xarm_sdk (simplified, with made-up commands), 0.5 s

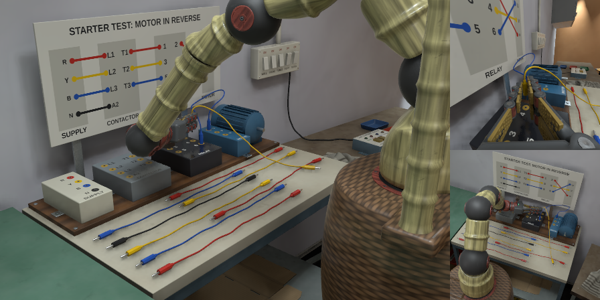R 750 -92 138, 37 -92 -11, -93 -37 -1, 11. Base. Camera -239 847 561, 63 -69 -35, -74 -67 -1
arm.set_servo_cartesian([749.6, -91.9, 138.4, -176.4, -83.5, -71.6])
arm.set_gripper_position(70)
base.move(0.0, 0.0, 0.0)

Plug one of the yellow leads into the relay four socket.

arm.set_servo_cartesian([753.2, -97.9, 121.6, -175.6, -83.7, -72.2])
arm.set_gripper_position(0)
